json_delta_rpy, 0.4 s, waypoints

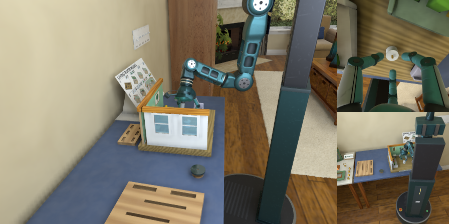R 337 162 94, 0 -9 -100, 2 -100 9, 49, tips 0 -33 152, 28 16 153, -28 16 153. Base. Camera -61 1133 631, 41 -80 -44, -90 -44 -5

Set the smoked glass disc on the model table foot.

{"arm": {"position": {"x": -23.6, "y": 58.9, "z": 114.2}, "rotation": {"roll": 0.2, "pitch": -16.7, "yaw": 17.7}, "grip": 0.47, "thumb": {"thumb_x": 0.0, "thumb_y": -10.4, "thumb_z": 0.0}, "index": {"index_x": 9.4, "index_y": 5.3, "index_z": 0.0}, "middle": {"middle_x": -7.7, "middle_y": 4.6, "middle_z": 0.0}}, "base": {"forward": 0.2, "left": 0.0, "turn_left": 0.0}}
